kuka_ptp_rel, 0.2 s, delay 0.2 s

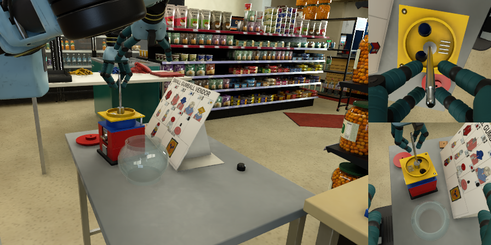R joints 113 78 -94 135 -55 54 -114, 364 -98 396, 16 73 -66, 98 -21 0, 112, tips 19 -70 129, 19 69 130, -19 69 130, -19 -70 129. L joints 110 53 -103 129 -78 85 -91, 358 152 270, 0 0 -100, -97 -25 0, 16, tips 19 17 130, 19 -15 131, -19 -13 131, -19 13 131. Torso joints 703. Base. Camera 81 -807 432, 49 82 -30, 87 -50 3

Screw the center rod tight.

L: PTP_REL {A1 1.24, A2 -1.75, A3 -0.95, A4 0.13, A5 0.69, A6 -1.16, A7 26.13}
L: GRIP(16.8)
L: SET_ring({ring_x 0.0, ring_y 1.0, ring_z 0.0})
